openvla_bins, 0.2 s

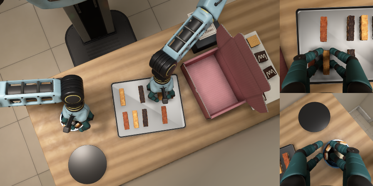R -221 110 965, -10 55 83, -97 -22 2, 15, tips 19 -16 131, 19 16 131, -19 17 132, -19 -16 131. L 80 8 1043, 3 45 89, -99 10 -2, 14, tips 19 15 131, 19 -15 131, -19 -17 132, -19 17 131. Base. Camera 1060, 1 -13 -99

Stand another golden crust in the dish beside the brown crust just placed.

128 128 128 128 128 128 38 128 128 128 128 128 128 128 128 128 128 128 128 128 128 127 128 128 128 35 128 128 128 128 128 128 128 128 128 128 128 128 128 128 128
